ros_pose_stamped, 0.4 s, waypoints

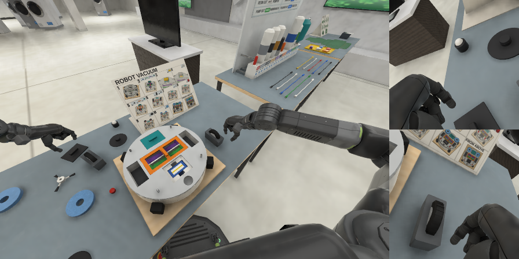R 442 -259 899, -2 6 -100, 96 26 0, 19, tips 15 23 124, 15 70 126, 7 44 74, -10 40 66, -22 39 60. L 549 485 886, 0 0 -100, -86 50 0, 36, tips 15 -11 124, 15 -82 125, 6 -44 74, -10 -40 66, -22 -39 59. Base. Head -11 46. Camera 91 -15 1379, 65 -14 -75, -20 -98 1
right_pose: {position: {x: 0.4419, y: -0.2592, z: 0.8987}, orientation: {x: -0.606, y: -0.795, z: -0.020, w: 0.026}}
right_gripper: {position: 0.0188}
right_thumb: {thumb_x: 0.0149, thumb_y: 0.0232, thumb_z: 0.1244}
right_index: {index_x: 0.0150, index_y: 0.0701, index_z: 0.1255}
right_middle: {middle_x: 0.0065, middle_y: 0.0440, middle_z: 0.0743}
right_ring: {ring_x: -0.0099, ring_y: 0.0402, ring_z: 0.0663}
right_little: {little_x: -0.0215, little_y: 0.0390, little_z: 0.0596}
left_pose: {position: {x: 0.5491, y: 0.4854, z: 0.8864}, orientation: {x: 0.499, y: -0.867, z: -0.001, w: 0.001}}
left_gripper: {position: 0.0365}
left_thumb: {thumb_x: 0.0150, thumb_y: -0.0114, thumb_z: 0.1243}
left_index: {index_x: 0.0154, index_y: -0.0820, index_z: 0.1251}
left_middle: {middle_x: 0.0064, middle_y: -0.0437, middle_z: 0.0743}
left_ring: {ring_x: -0.0097, ring_y: -0.0399, ring_z: 0.0657}
left_little: {little_x: -0.0215, little_y: -0.0391, little_z: 0.0593}
base: {forward: 0.0000, left: 0.0000, turn_left: 0.000}
head: {pan: -0.201, tilt: 0.800}

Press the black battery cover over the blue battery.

right_pose: {position: {x: 0.4417, y: -0.2591, z: 0.8988}, orientation: {x: -0.606, y: -0.795, z: -0.020, w: 0.027}}
right_gripper: {position: 0.0192}
right_thumb: {thumb_x: 0.0149, thumb_y: 0.0231, thumb_z: 0.1244}
right_index: {index_x: 0.0148, index_y: 0.0699, index_z: 0.1255}
right_middle: {middle_x: 0.0065, middle_y: 0.0440, middle_z: 0.0744}
right_ring: {ring_x: -0.0099, ring_y: 0.0399, ring_z: 0.0665}
right_little: {little_x: -0.0210, little_y: 0.0390, little_z: 0.0590}
left_pose: {position: {x: 0.5408, y: 0.4860, z: 0.8592}, orientation: {x: 0.507, y: -0.862, z: -0.002, w: 0.001}}
left_gripper: {position: 0.0359}
left_thumb: {thumb_x: 0.0151, thumb_y: -0.0117, thumb_z: 0.1243}
left_index: {index_x: 0.0154, index_y: -0.0821, index_z: 0.1250}
left_middle: {middle_x: 0.0064, middle_y: -0.0438, middle_z: 0.0736}
left_little: {little_x: -0.0213, little_y: -0.0391, little_z: 0.0594}
base: {forward: 0.0000, left: 0.0001, turn_left: 0.000}
